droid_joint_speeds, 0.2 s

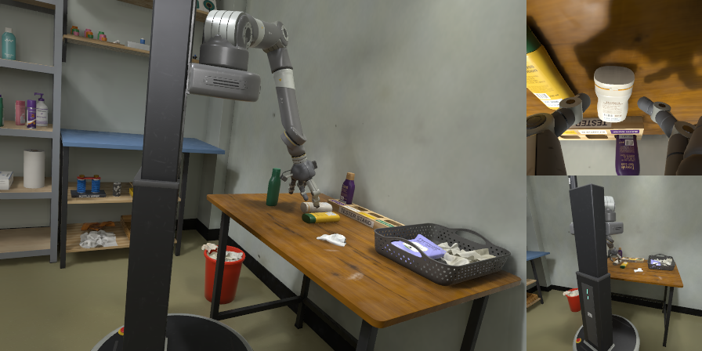R joints -60 74 -22 111 1 -25 -31, 504 263 807, 43 6 -90, -15 99 -1, 70, tips 0 -48 176, 30 125 157, 0 46 178, -30 125 157. Torso joints 968. Base. Camera -46 -1096 1162, 23 95 -19, 97 -21 13

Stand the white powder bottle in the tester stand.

[0.07, 0.22, 0.02, -0.26, 0.00, 0.03, 0.00, 0.54, 0.000, 0.000, 0.000, 0.000, 0.000, 0.000, 0.000, 0.000, 0.000, 0.000, 0.000, 0.000, 0.000, 0.000, 0.000, 0.00]
